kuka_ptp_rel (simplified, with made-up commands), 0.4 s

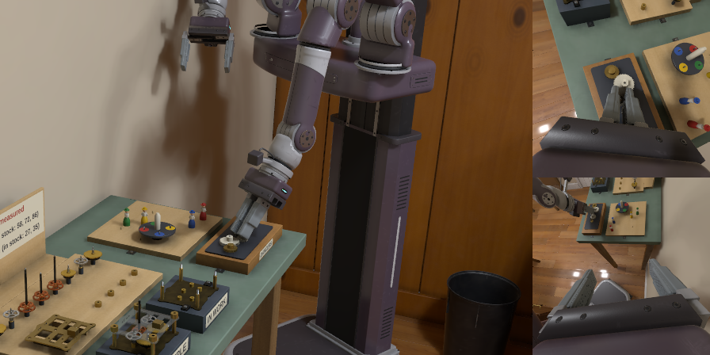R joints 26 -8 40 141 99 41 14, 310 -150 280, 47 50 -73, 70 -71 -4, 94. L joints 12 33 73 60 165 24 5, 514 262 54, 60 2 -80, 3 -100 0, 12. Torso joints 811. Base. Camera 1569 1515 779, -62 -70 -35, -76 64 6

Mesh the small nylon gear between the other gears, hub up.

L: PTP_REL {A1 0.01, A2 -0.01, A3 -0.07, A4 0.05, A5 -0.08, A6 -0.12, A7 0.08}
L: GRIP(26.9)
